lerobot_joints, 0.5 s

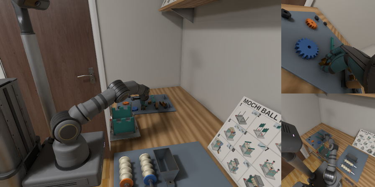R joints -24 66 41 61 -18 29 -34, 433 494 842, 1 5 -100, 15 99 5, 13, tips 12 23 105, 20 49 105, 6 49 105. Torso joints 522. Base. Camera 300 -601 1391, 10 93 -37, 99 -13 -5
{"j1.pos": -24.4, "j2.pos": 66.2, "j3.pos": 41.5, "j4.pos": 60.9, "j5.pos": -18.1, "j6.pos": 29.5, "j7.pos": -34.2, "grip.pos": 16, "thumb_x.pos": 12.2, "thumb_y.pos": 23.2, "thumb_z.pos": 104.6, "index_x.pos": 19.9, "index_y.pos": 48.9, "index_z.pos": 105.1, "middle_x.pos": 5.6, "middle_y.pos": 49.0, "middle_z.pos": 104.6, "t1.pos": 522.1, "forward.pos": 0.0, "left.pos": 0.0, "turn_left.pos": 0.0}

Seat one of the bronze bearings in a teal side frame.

{"j1.pos": -24.1, "j2.pos": 63.6, "j3.pos": 41.8, "j4.pos": 61.7, "j5.pos": -17.7, "j6.pos": 31.0, "j7.pos": -33.3, "grip.pos": 0, "thumb_x.pos": 14.2, "thumb_y.pos": 43.7, "thumb_z.pos": 98.0, "index_x.pos": 19.0, "index_y.pos": 40.9, "index_z.pos": 102.1, "middle_x.pos": 4.4, "middle_y.pos": 42.2, "middle_z.pos": 102.0, "t1.pos": 522.0, "forward.pos": 0.0, "left.pos": 0.0, "turn_left.pos": 0.0}
